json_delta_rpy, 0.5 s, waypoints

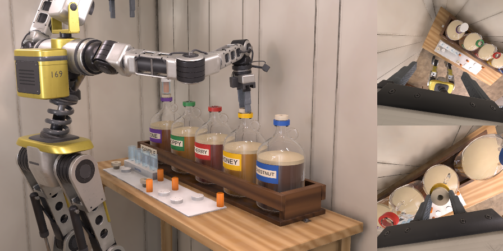R 414 -511 328, 8 -5 -100, -57 -82 0, 42. L 427 123 671, 0 0 -100, 0 -100 0, 110. Base. Camera -1051 -1481 589, 75 63 -18, 64 -77 -1

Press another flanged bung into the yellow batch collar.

{"right": {"position": {"x": 0.6, "y": -0.5, "z": -17.7}, "rotation": {"roll": 0.0, "pitch": 0.1, "yaw": 0.0}, "grip": 0.29}, "left": {"position": {"x": 0.1, "y": -0.2, "z": -0.1}}, "base": {"forward": -0.2, "left": 0.0, "turn_left": 0.0}}
